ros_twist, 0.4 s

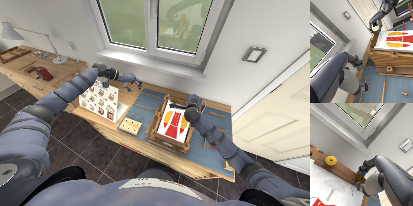R 561 -172 1023, 41 -12 -90, 86 -27 43, 19, tips 12 29 124, 23 60 124, 7 65 125, -10 42 56, -22 42 51. L 589 187 1087, 9 -25 -96, -32 91 -26, 40, tips 15 -19 125, 24 -74 126, 6 -75 125, -10 -40 66, -21 -39 59. Base. Head 6 52. Camera 125 9 1558, 61 6 -79, 11 -99 0

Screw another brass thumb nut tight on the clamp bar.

right_twist: {linear: {x: -0.002, y: 0.000, z: 0.005}, angular: {x: 0.00, y: 0.00, z: 0.00}}
right_gripper: {position: 0.034}
right_thumb: {thumb_x: 0.005, thumb_y: -0.026, thumb_z: 0.001}
right_index: {index_x: 0.002, index_y: 0.028, index_z: 0.003}
right_middle: {middle_x: 0.001, middle_y: 0.028, middle_z: 0.001}
right_ring: {ring_x: 0.000, ring_y: -0.002, ring_z: 0.005}
right_little: {little_x: 0.000, little_y: 0.000, little_z: 0.000}
left_twist: {linear: {x: 0.000, y: 0.000, z: 0.000}, angular: {x: 0.00, y: 0.00, z: 0.00}}
left_gripper: {position: 0.040}
left_thumb: {thumb_x: 0.000, thumb_y: 0.000, thumb_z: 0.000}
left_index: {index_x: 0.000, index_y: 0.000, index_z: 0.000}
left_middle: {middle_x: 0.000, middle_y: 0.000, middle_z: 0.000}
left_ring: {ring_x: 0.000, ring_y: 0.000, ring_z: 0.000}
left_little: {little_x: 0.000, little_y: 0.000, little_z: 0.000}
cmd_vel: {linear: {x: 0.000, y: 0.000}, angular: {z: 0.000}}
head: {pan: 0.00, tilt: 0.00}
